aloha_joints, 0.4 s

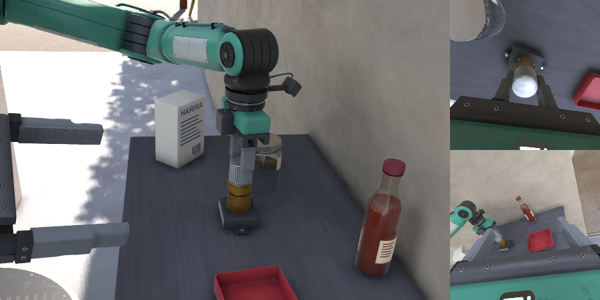R joints -12 27 65 139 -94 76 2, 384 -484 279, 95 25 -19, 18 -93 -33, 110. L joints 75 -7 -74 67 69 -100 78, 598 -158 99, 0 0 -100, 13 -99 0, 38. Torso joints 464. Base. Camera 414 -867 495, 19 88 -44, 98 -19 4
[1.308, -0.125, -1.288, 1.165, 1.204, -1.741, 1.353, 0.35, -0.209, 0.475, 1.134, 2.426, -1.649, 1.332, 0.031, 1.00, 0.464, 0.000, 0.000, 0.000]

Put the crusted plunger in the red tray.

[1.267, -0.141, -1.217, 1.166, 1.126, -1.791, 2.234, 0.26, -0.210, 0.472, 1.134, 2.426, -1.649, 1.332, 0.029, 1.00, 0.465, 0.000, 0.000, 0.000]
